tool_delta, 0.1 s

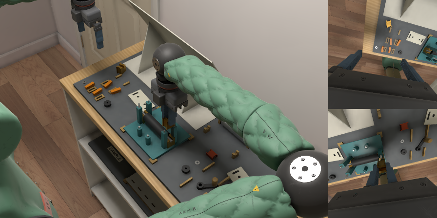R 6 889 797, -1 99 -10, 61 -8 -79, 21. L -252 813 1099, 0 100 0, 62 0 -79, 110. Camera 1033, -1 73 68, 100 1 0

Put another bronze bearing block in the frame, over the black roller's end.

R500500511500500500479 L500500500
